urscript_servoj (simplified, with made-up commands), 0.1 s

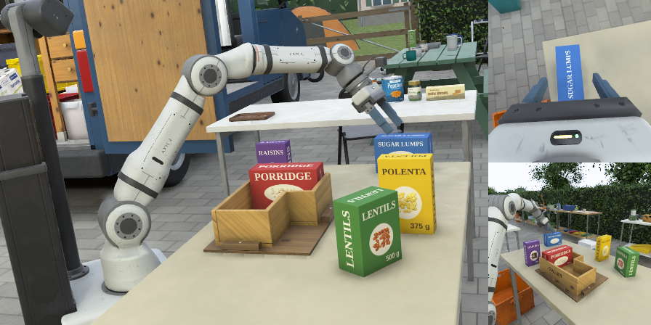R joints 1 33 65 -31 60 -121, 768 -112 124, 38 -46 -80, -76 -65 1, 90. Torso joints 234. Base. Camera -139 -1410 442, 34 91 -23, 92 -37 -12
servoj([0.0151, 0.5801, 1.1320, -0.5487, 1.0480, -2.1059])
rq_move(46)
set_torso([0.234])
set_base([0.000, 0.000, 0.0000])

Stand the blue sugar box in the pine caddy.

servoj([0.0183, 0.5836, 1.1367, -0.5513, 1.0344, -2.1040])
set_base([0.000, 0.000, 0.0002])
